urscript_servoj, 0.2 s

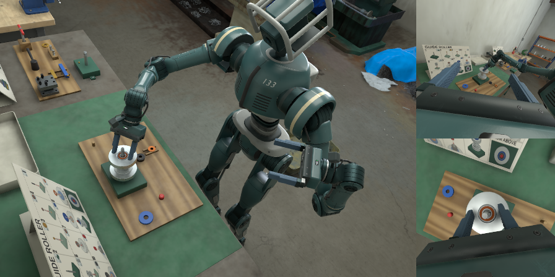R joints 62 29 -57 88 -123 81 16, 586 -112 161, 38 23 -90, 53 -85 0, 54. L joints 5 38 54 132 -65 84 -15, 328 307 423, 62 -78 -7, -78 -62 6, 110. Torso joints 481. Base. Camera 918 606 1095, -50 -48 -72, -79 59 15
servoj([1.0813, 0.5078, -0.9904, 1.5439, -2.1522, 1.4151, 0.2790]) # right
rq_move(130) # right
servoj([0.0879, 0.6716, 0.9379, 2.2977, -1.1322, 1.4576, -0.2635]) # left
rq_move(0) # left
set_torso([0.481])
set_base([0.000, 0.000, 0.0000])

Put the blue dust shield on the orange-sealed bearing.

servoj([1.1006, 0.5151, -0.9802, 1.5650, -2.1363, 1.4450, 0.2890]) # right
